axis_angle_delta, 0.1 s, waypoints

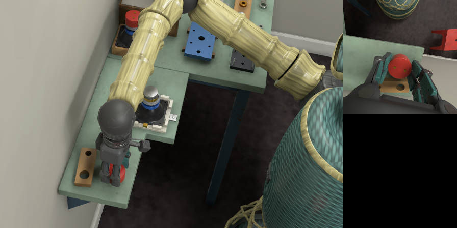R 616 117 48, 0 1 -100, 14 99 1, 51. Camera 439 853 1273, 4 -62 -79, -98 -18 9

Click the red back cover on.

position: -0.8 -4.4 6.7; rotation: -1.00 0.02 0.03 0.5; gripper: 4.2
